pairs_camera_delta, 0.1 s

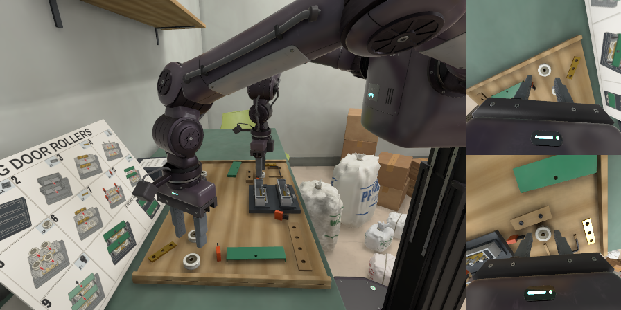R 100 54 859, 4 93 36, 32 -36 88, 45. L -84 159 476, 4 93 36, -83 -17 53, 45. Base. Camera 1221, -4 -93 -36

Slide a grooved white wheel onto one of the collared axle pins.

R: position x=+1 y=+6 z=+3 rotation rx=+0.0 ry=-0.1 rz=+0.1 | L: position x=+0 y=+0 z=+0 | base forward=+0 left=+0 turn_left=+0.0
